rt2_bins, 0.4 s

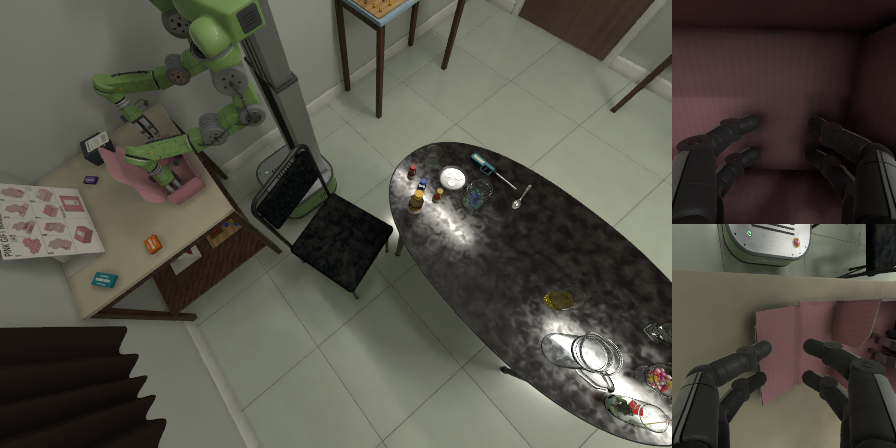R 486 -243 74, -1 44 -90, -2 90 44, 30, tips 19 -19 145, 18 27 147, -18 27 146, -18 -27 147. L 532 58 17, 1 -1 -100, -1 100 -1, 46, tips 18 31 146, 18 -31 146, -18 -32 147, -18 31 146. Base. Camera 210 1085 1092, -12 -34 -93, -79 61 -13

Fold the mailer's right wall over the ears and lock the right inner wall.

0 128 121 97 151 128 128 175 128 125 129 128 128 128 128 128 128 128 128 128 128 127 128 128 128 128 148 128 128 128 128 128 128 128 128 128 128 128 128 128 128 128
